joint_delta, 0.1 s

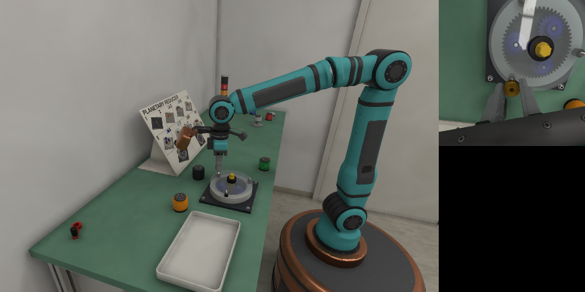R joints -25 -2 112 0 70 0, 562 238 85, 0 0 -100, -43 90 0, 24. Camera 281 969 537, 32 -85 -42, -93 -37 4

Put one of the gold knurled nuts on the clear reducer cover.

R500501502500497500476
